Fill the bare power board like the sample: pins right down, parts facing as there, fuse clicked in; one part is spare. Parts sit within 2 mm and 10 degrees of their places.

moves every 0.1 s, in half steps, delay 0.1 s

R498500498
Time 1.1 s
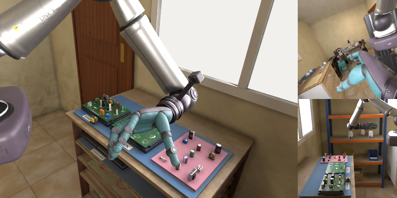C527 R504564323503533406406469486096t515488623i521606624m504606625r487607622l472604602e473490378

Rm500498500
Ri498500500m500481499r500489501l500498501
Ri496500500m500456485r500458494l502476507
R498498500i495500500m502445462r502437467l506446496
Rm502459456r503449447l507439468
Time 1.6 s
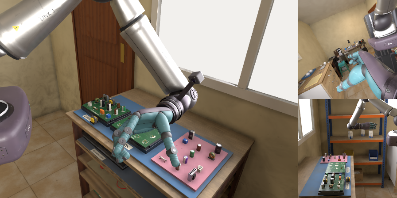C527 R504564323503533406406469486080t515488623i517606624m504561609r488563614l474577609e474491378

Ri498500500m502482469r502477457l505461455
Rl501489465
Rm500499494r500500496l500501484
Rm500500495r500500498l500501494
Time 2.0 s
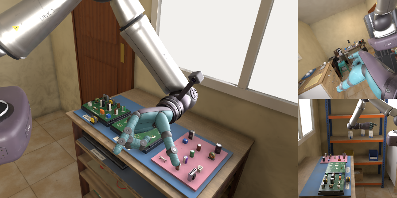C527 R504564323503533406406469486072t515488623i516605624m506543578r490540571l478539563e473490378

R498500500500500498500r500501495l501500497
R500504502505498495500r500500498
R502510511511496488500r500500498
R506518520519494480500r500500499
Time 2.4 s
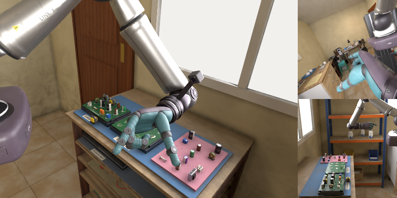C527 R505565323504535406405471485072t515488623i516605624m506544574r490540568l479539560e473490378

R509526535529492470500e472468508
R515532551538488459500e461458510
R521538572548488449500e449448509
R528540596557488439500e440440503
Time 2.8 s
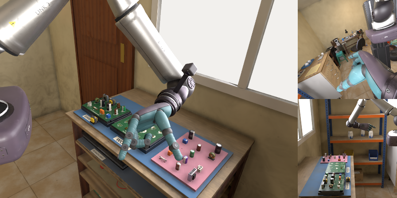C527 R507570331518549414403494476072t515488623i515605624m506544574r490540567l479539560e468484379

R533536620564490432500e431434499
R537528646574492426500e421430495
R539516675581496422500e414428491
R528506709593508420500e409428486
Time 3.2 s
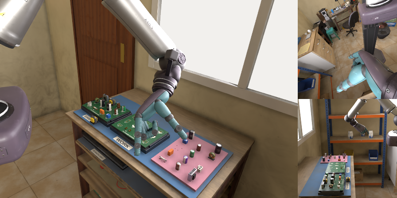C527 R514576353544564438411540478072t515488623i515605624m506544574r490540567l479539560e456473379

R500496742602526426500e407434484
R468490755607544442500e414446483
R440482753605558460500e424456483
R425474737601566477500e434466483
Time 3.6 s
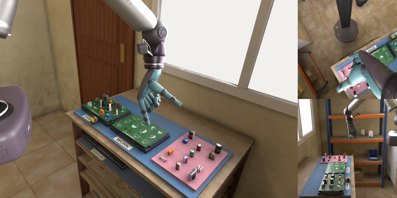C527 R513576393561572466432569525072t515488623i515606624m506544574r490540567l479539560e442464377

R419462718596570491500e443470481
R418450695590570499500e447474480
R421442671583568506500e451476479
R426438648574564510500e455478480
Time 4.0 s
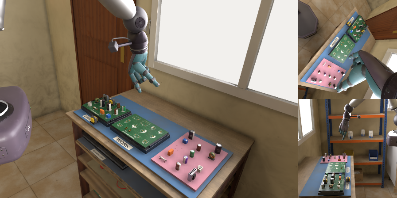C527 R500570427554582483455545577072t515488623i515606624m506544574r490540567l479539560e433459374

R434438623566560515500e461482481
R441442600556552516500
R450450577548546517500
R461458557538536514500
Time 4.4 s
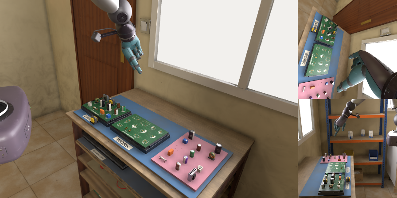C527 R490561446544590496481514597072t515488623i515606624m506544574r490540567l479539560e427457371

R471468539528526512500
R481478522517516508500
R490488508509508504500
R496494501504504501500
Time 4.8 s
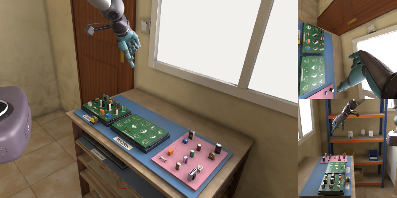C527 R486557452539592502492501600072t515488623i515606624m506544574r490540567l479539560e425456369

hold
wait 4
R497498495
R497498493
hold
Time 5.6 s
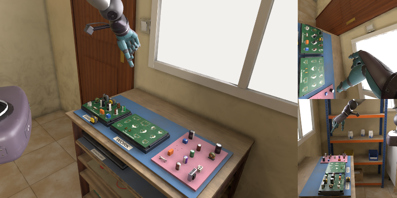C527 R486557452539592503493500600072t515488623i515606624m506544574r490540567l479539560e425456369

hold
hold
R511490486500506500500t500504501i500496501
R526482475500512500500t500512501i500489501
R546480459500522500500t500512501i500488501
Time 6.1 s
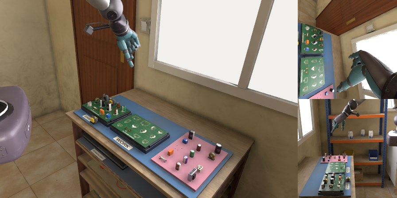C527 R487556451539592502494500600068t515490624i515603625m506544574r490540567l479539560e424455369

R561484446500530500500t500513500i500487500
R574492434500536500500t500512500i500487500
R583496430500540500500t500513500i500487500
R588498427500542500500t500513500i500487500
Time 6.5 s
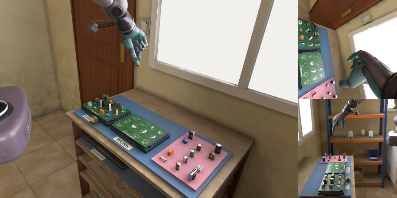C527 R497554443538592496510500599042t515507624i516585625m506544574r490540567l479539560e423455368

R588498425500542500500t500512500i500488500e503506521
R590498426500542500500t500509500i500495500e504508528
R588498425500542500500t500502500i500496500
R590498426500544500500t500502500
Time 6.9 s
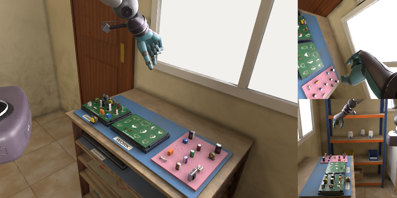C527 R511554431536592487533500594023t515520624i516573625m506543574r490540567l479539560e424456372

R590500426500544500500t500503499i500496499r500500499l500500499
R590502426500544498500t501518496i501483496m500500498r500500497l500500498
R588508425500542498500t500506499i500495499m501500500r500500499l500500499
R588516425500542498500t501514497i501487497m500500498r500501498l500501498
